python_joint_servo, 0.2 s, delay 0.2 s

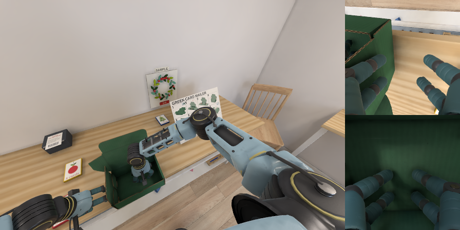R joints 79 15 -113 86 78 -63 -12, 435 -26 819, 3 0 -100, 3 100 0, 25, tips 19 -21 131, 19 21 131, -19 20 131, -19 -21 131. L joints 86 66 -117 129 55 -47 -14, 396 170 891, 29 -27 -92, 2 96 -28, 50, tips 19 36 131, 19 -30 131, -19 -31 131, -19 30 131. Torso joints 753. Base. Camera 126 -37 1463, 68 -36 -64, -47 -88 0
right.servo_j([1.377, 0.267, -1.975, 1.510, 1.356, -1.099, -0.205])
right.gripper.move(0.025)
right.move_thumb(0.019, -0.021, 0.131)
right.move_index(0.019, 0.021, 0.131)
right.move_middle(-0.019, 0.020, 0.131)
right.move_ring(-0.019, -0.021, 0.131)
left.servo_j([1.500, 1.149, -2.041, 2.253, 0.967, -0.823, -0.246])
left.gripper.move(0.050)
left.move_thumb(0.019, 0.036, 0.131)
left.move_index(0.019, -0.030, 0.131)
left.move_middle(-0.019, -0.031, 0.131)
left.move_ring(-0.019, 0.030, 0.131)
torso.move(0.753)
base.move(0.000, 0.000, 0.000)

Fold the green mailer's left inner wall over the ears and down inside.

right.servo_j([1.367, 0.273, -1.988, 1.511, 1.331, -1.079, -0.193])
right.gripper.move(0.042)
right.move_thumb(0.019, -0.031, 0.133)
right.move_index(0.019, 0.027, 0.132)
right.move_middle(-0.019, 0.021, 0.131)
left.servo_j([1.566, 0.955, -2.005, 2.125, 1.239, -0.930, -0.313])
left.gripper.move(0.065)
left.move_thumb(0.019, 0.038, 0.131)
left.move_index(0.019, -0.045, 0.131)
left.move_middle(-0.019, -0.038, 0.131)
left.move_ring(-0.019, 0.038, 0.131)
torso.move(0.751)
